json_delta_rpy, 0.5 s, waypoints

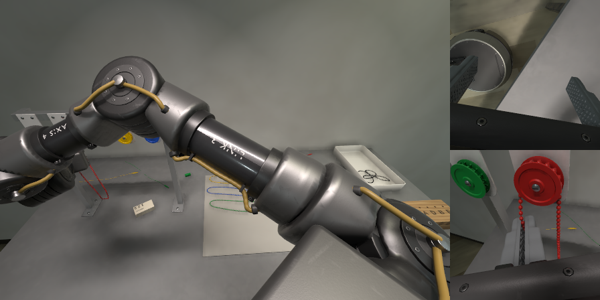R 733 -4 300, 92 -18 -34, -19 -98 1, 3. L 441 340 255, 0 0 -100, 94 -34 0, 110. Base. Camera 116 -59 640, 60 -53 -60, -67 -75 0

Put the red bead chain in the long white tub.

{"right": {"position": {"x": -23.1, "y": 8.2, "z": 78.7}, "rotation": {"roll": 0.5, "pitch": 2.5, "yaw": 0.1}, "grip": 0.00}, "left": {"position": {"x": -0.5, "y": 0.7, "z": 0.0}}}
